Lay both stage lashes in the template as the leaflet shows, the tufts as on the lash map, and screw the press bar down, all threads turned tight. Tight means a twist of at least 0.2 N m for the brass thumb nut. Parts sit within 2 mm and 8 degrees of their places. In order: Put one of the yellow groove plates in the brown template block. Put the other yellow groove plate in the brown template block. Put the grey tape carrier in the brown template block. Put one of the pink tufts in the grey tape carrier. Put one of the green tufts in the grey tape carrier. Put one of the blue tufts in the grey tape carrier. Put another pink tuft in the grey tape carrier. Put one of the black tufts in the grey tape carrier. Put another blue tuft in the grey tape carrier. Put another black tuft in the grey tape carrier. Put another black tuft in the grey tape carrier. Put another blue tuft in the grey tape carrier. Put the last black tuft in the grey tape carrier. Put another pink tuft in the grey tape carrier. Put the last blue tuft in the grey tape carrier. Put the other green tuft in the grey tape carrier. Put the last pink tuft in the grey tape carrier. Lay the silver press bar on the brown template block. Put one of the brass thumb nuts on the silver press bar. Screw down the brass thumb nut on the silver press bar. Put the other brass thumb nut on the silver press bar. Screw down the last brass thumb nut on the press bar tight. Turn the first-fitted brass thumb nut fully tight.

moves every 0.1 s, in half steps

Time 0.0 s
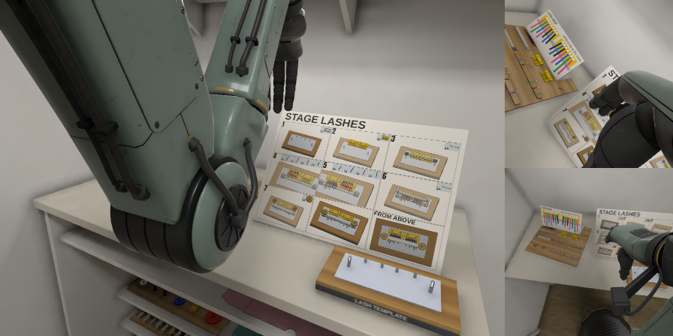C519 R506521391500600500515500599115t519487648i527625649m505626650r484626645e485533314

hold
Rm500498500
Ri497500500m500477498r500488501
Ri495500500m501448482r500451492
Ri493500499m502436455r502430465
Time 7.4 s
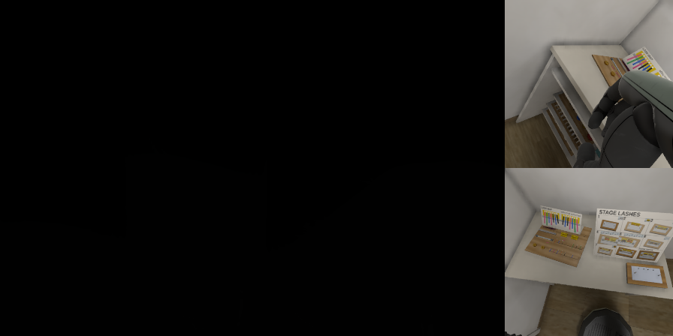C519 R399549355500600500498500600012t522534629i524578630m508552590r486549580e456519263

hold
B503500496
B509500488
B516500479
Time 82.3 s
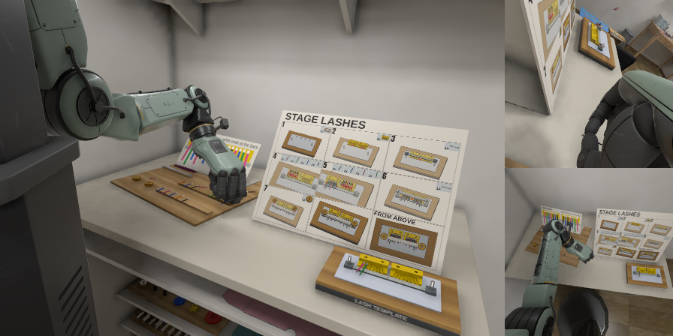C519 R488584423500600498568499427000t522548629i525565630m508553580r487549572e431519365

R599492425497494501500
R599494425498494499500
R599496425498492499500
R598498422497492501500
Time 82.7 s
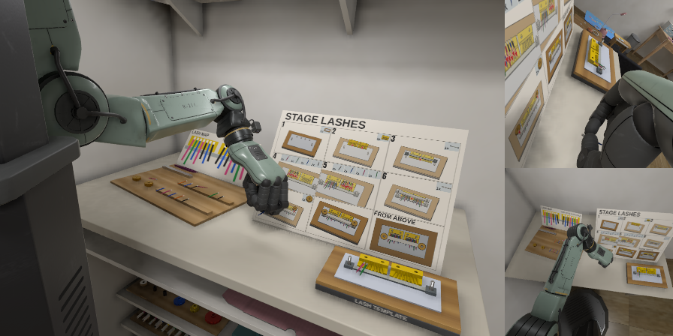C519 R510582407497600497572500430000t522548629i525565630m508553580r487549572e433519360

R600500423498494499500
R599500425498494499500
R598500427498494499500
R596500426498496499500
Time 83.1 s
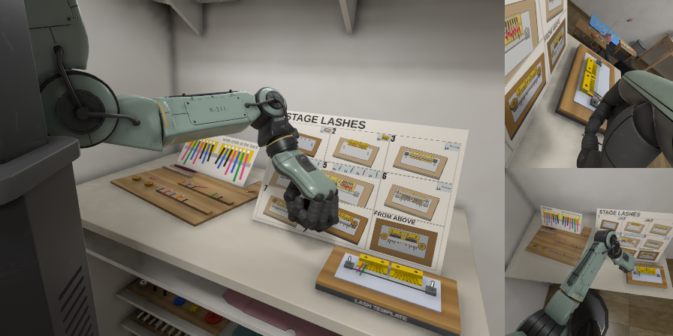C519 R532582390495600496575501434000t522548629i525565630m508553580r487549572e438518360

R589498431498496499500
R581500438498496499500
R569502448
R554504460498498499500
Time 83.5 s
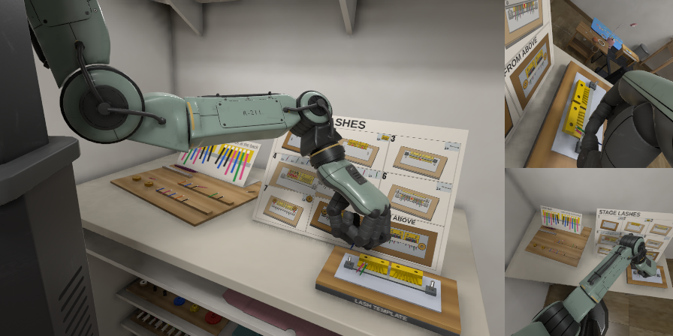C519 R550582376494600496577502436000t522548629i525565631m508553580r487549572e448517361

R533512474
R519518485
R508512493499500497500
hold
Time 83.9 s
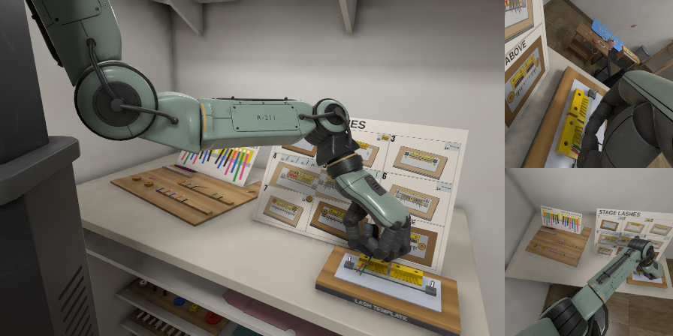C519 R555585372494600495577501436000t522548629i525565630m508553580r487549572e452516361

hold
hold
R499508502505500496500
R499516502511500492500
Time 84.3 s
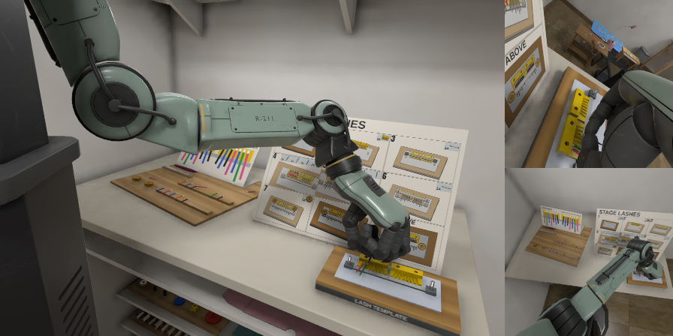C519 R555586372496600496577501436000t522548629i525565631m508553580r487549572e451516361

R497518501511500492500
R497516501507500495500
R500514500504500497500
R500510500
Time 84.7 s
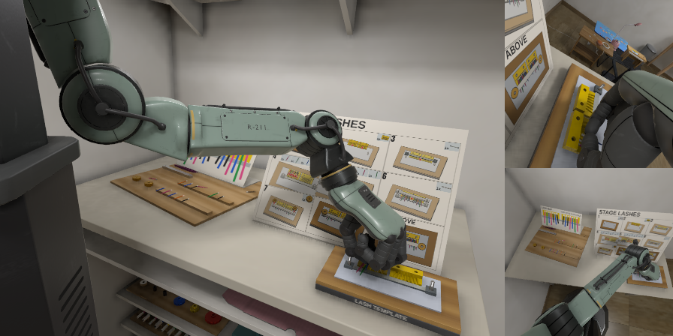C519 R555590373500600502577502436000t522548629i525565631m508553580r487549572e449517359

hold
R500502500
hold
hold
Rt500502499i500498499r500501499
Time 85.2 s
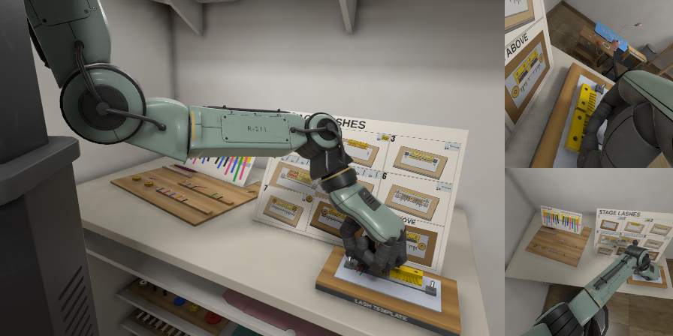C519 R555590373500600502577501436000t522548629i525565630m508553580r487549572e449517359

Rt500501500i500499500r500500499
Rt500499500i500501500r500499500
Rr500499501
Rt500498500i500502500
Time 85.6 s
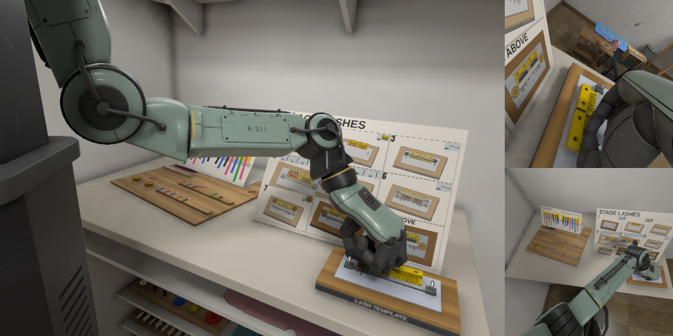C519 R555590373500600502577501436000t522547629i525565631m508553580r487549572e449517359

hold
Rt500496500i499503500
Rt500497500
Ri500502500m500500501r500500501
Ri500501500m500500503r500500504
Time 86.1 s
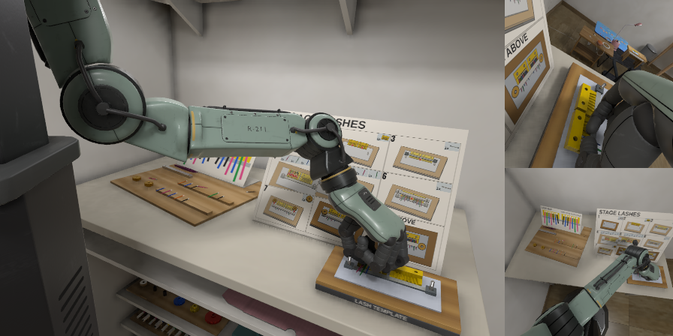C519 R555590373500600502577501436000t522543629i524569631m508553580r487549572e449517359

Ri500501500r500499505
Rm499500506r500499505
Rm499499506
Rr500500502
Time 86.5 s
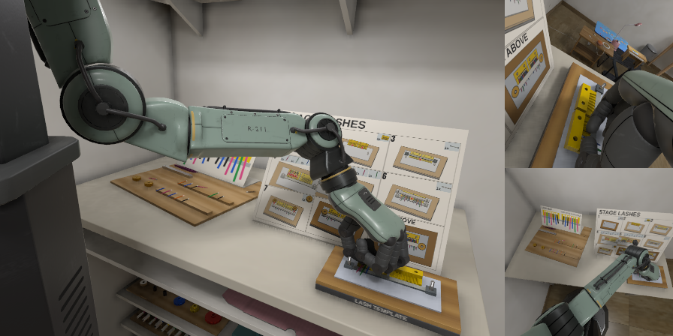C519 R555590373500600502577501436000t522543629i524570631m508553587r487548578e449517359

R499496502m500500502
R495484504m500500501
R487474509m500500501
R465476525
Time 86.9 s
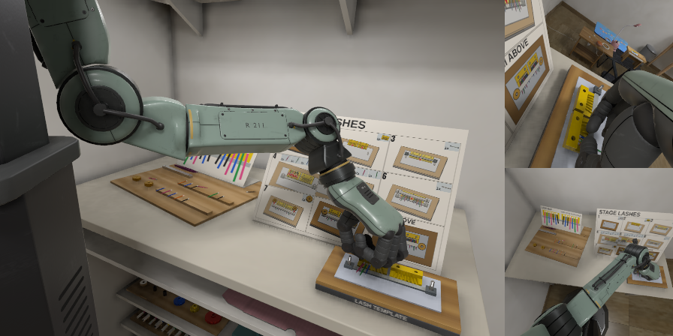C519 R554587374500600502577501437000t522543629i524570631m508552589r487548579e447517359

R441486544500502500500
R423496559
R411500569500502500500
R407502572500504500500
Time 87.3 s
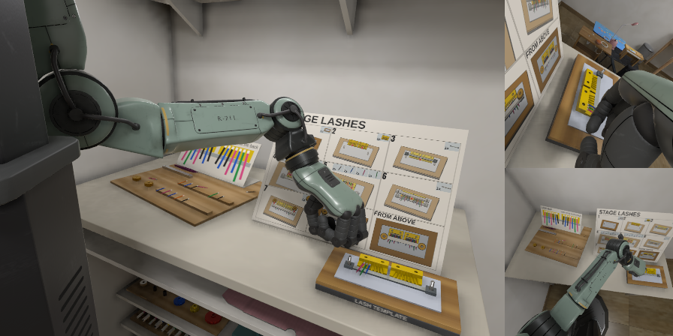C519 R538585386501600502576500435000t522543629i524570631m508552589r487548579e437519358

R405502571499504502500
R405502572499504502500
R405502572
R406502573499504502500
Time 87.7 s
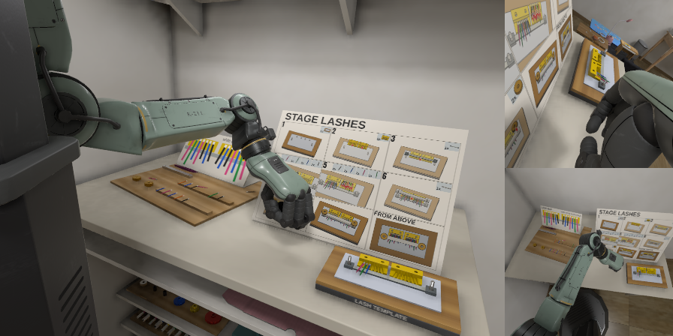C519 R517585402502600501574499433000t522543629i524570631m508552589r487548579e431519356

R406502573499504502500
R405502572501504503500
R406502573501504503500
R406500573499504502500
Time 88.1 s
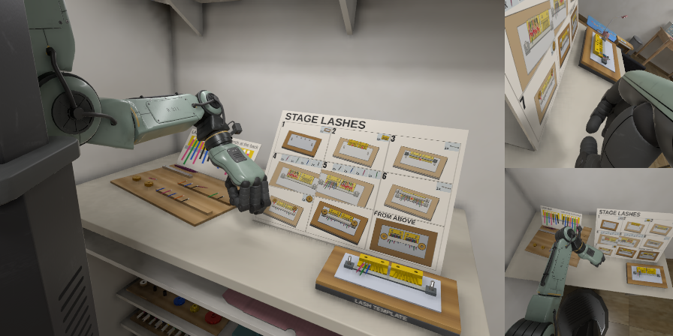C519 R496585418503600500572498431000t522543629i524570631m508552589r487548579e430519360

R406500573499504502500
R405502572498504504500
R405502572500504504500
R406500573501504503500
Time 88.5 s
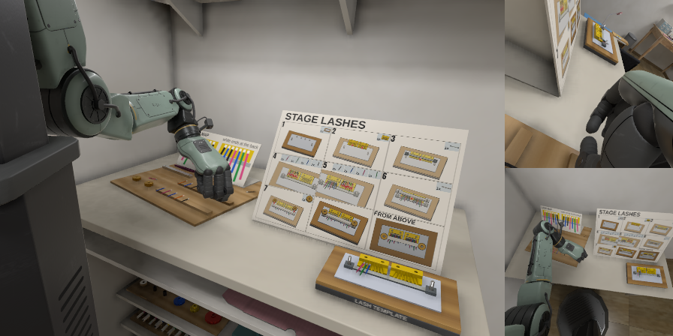C519 R474585434504600499570497428000t522543629i524570631m508552589r487548579e430518370

R406500573499504502500
R406500573501502503500
R408500570505500503500
R415500565
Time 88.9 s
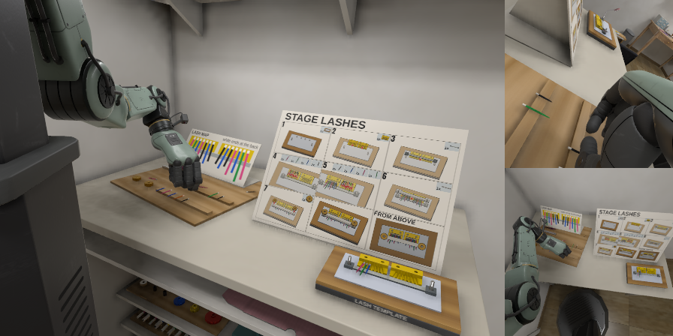C519 R454585449504600500568497427000t522543629i524570631m508552589r487548579e426514384

R426500557503502504500
R437504549498504504500
R450508540495504502500
R468514527495502502500
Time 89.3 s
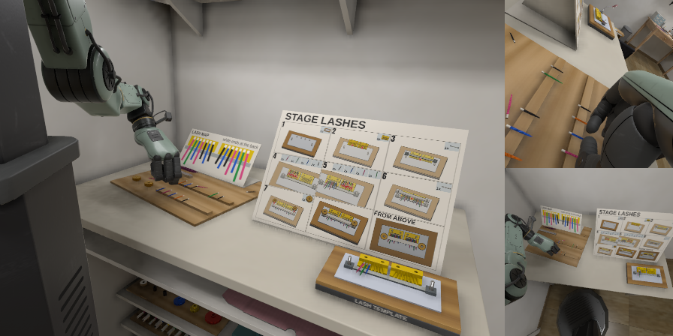C519 R440586460504600498567496426000t522543629i524570631m508552589r487548579e421508398

R485518512
R496512503
hold
hold
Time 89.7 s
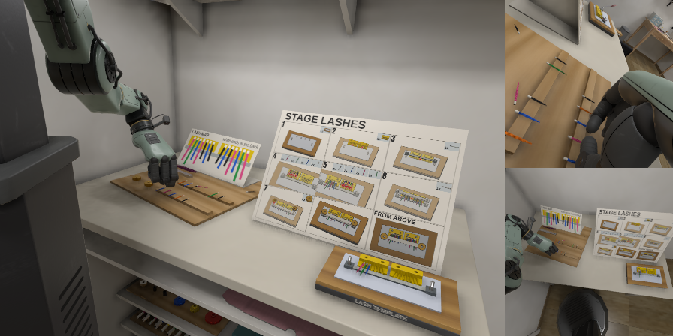C519 R438589461503600497567496426000t522543629i524570631m508552589r487548579e420506402

hold
R506514505502502501500
R512526511
R510524507
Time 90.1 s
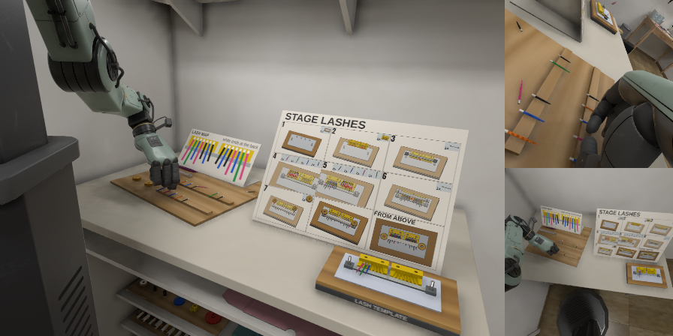C519 R439592463503600498566497425000t522543629i524570631m508552589r487548579e421505404

R504518502
hold
hold
hold
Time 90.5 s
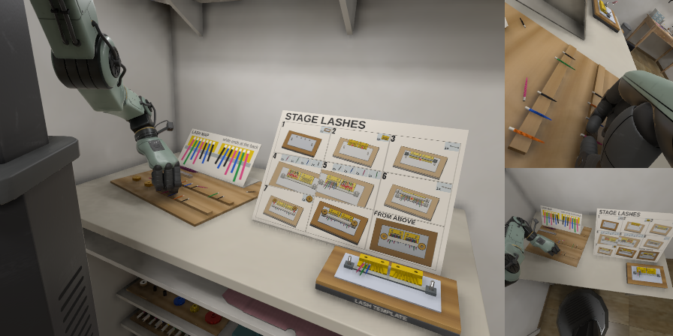C519 R439594463503600498566497425000t522543629i524570631m508552589r487548579e421504406

hold
Rt500501500i500498500
R500502500t500505500i500495500
R500502500
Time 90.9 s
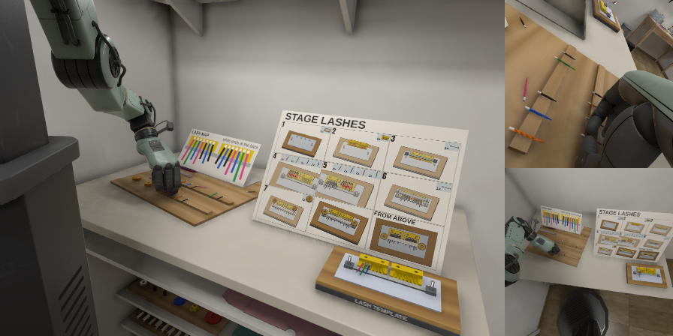C519 R439594463503600498566497425000t522545629i524568631m508552589r487548579e421504406

Rt500504500i500495500
Rt500504500i500496500
Rt500501499i500498499
Rt501502498i501497498m500500497r500501497
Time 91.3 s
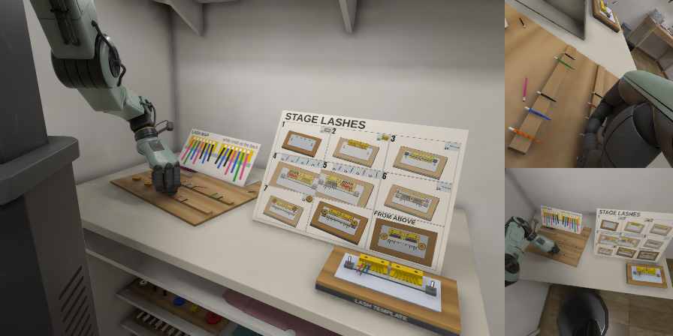C519 R439594463503600498566497425000t522548629i525565631m508552589r487548579e421504406

Rm500500496r500500496
Rt501503499
Rt500503499i500497499m500500496r500500497
Rm500500496r500501497
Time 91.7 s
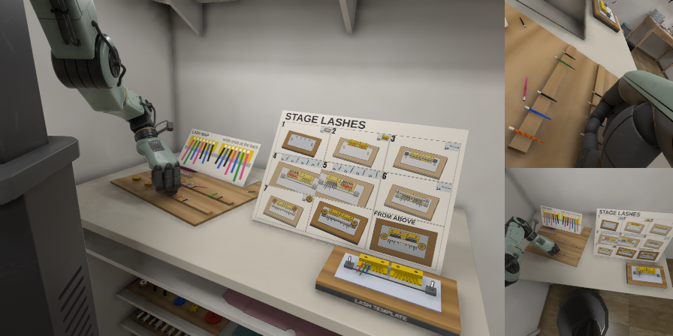C519 R439595463503600498566497425000t522548628i525565630m508552585r487548575e421504406

Rr500501497
Rm500501497
R500498500
R501484498r500501499
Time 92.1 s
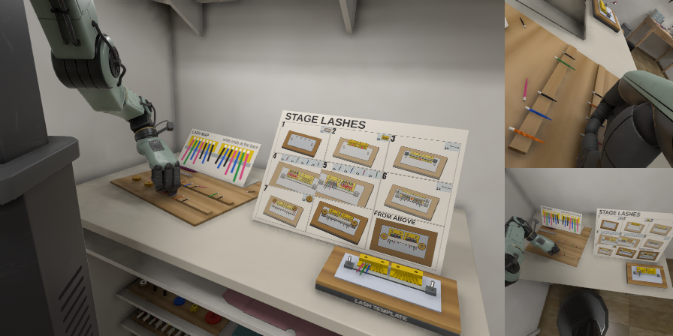C519 R439594463503600498566497425000t522548629i525565631m508553580r487549572e421504406

R506468496
R526462480
R550464458499498502500
R574476439501496503500
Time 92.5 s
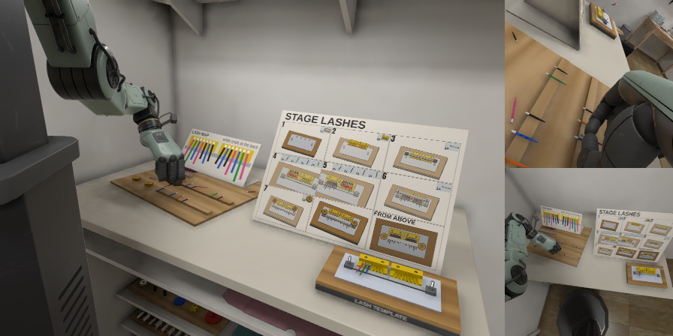C519 R445587458502600498567497426000t522548629i525564631m508553580r487550571e424509396

R590486429501496503500
R595490425499496502500
R595492425496496503500
R595492425496496503500
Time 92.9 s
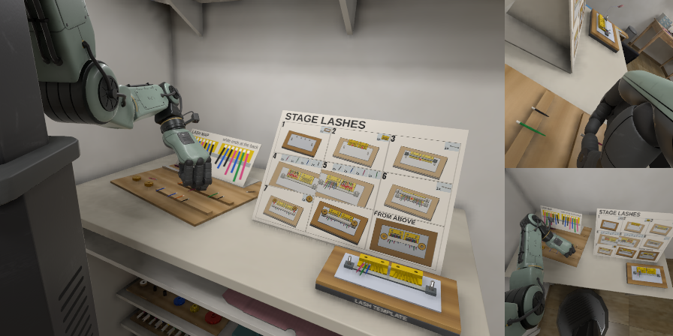C519 R465584442498600498569500428000t522548629i525564631m508553580r487550571e430516379

R596492426497494501500
R596492426497494501500
R596494423497494501500
R596496423497494501500
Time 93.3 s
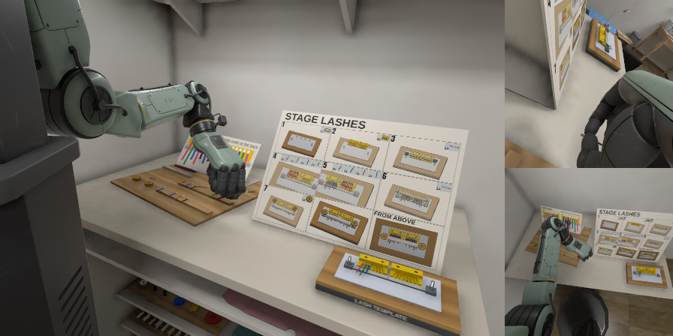C519 R487582426495600496572501431000t522548629i525564631m508553580r487550571e432518367

R596498426497494501500
R596500426496494503500
R596500426496494503500
R596500423497494501500
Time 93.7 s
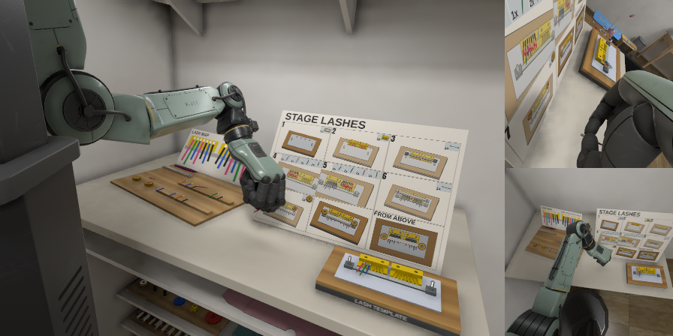C519 R508582409491599495575503434000t522548629i525564631m508553580r487550571e434519362

R596498423497494501500
R595498425497494501500
R596500426497494501500
R596500426498494499500
